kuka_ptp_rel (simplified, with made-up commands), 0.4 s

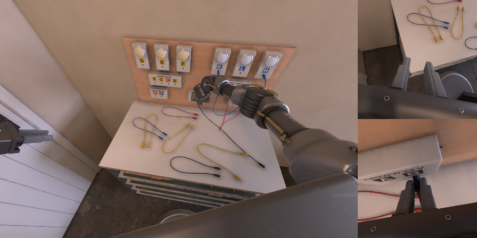R joints 68 21 -79 48 -49 -38 121, 758 -305 120, 51 -21 -83, -37 -93 1, 12. L joints 40 76 -25 118 -67 7 79, 488 390 337, 44 -50 -74, -75 -67 0, 25. Torso joints 874. Base. Head -13 50. Camera 124 -16 746, 63 -14 -77, -22 -98 0

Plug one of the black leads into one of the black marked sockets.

R: PTP_REL {A1 -0.24, A2 0.74, A3 0.37, A4 2.36, A5 -0.91, A6 -1.27, A7 1.27}
R: GRIP(0.4)
L: PTP_REL {A1 -0.35, A2 0.36, A3 0.13, A4 0.20, A5 0.39, A6 0.15, A7 0.02}
SET_base({forward 0.3, left 0.0, turn_left 0.00})
